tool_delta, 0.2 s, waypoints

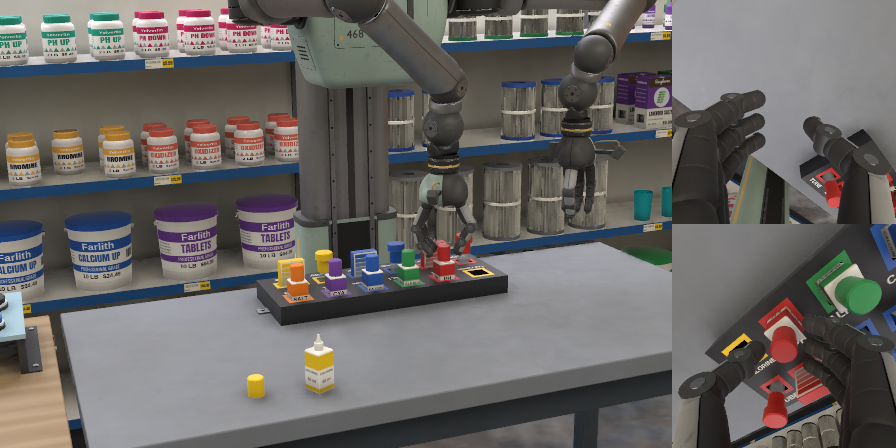R 195 510 1766, 1 100 0, -96 1 27, 35, tips 0 -27 145, 23 25 146, 0 26 147, -23 25 146. L 472 469 1889, 0 100 -1, -43 -1 -90, 36, tips 0 28 145, 23 -26 147, 0 -26 147, -23 -25 147. Base. Camera 608, -1 25 97, 100 3 0

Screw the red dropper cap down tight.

R500500500500500397501t500500500i500500500m500500500r500499500 L500500500500500500499t500500500i500500500m500500500r500500500 B500499500
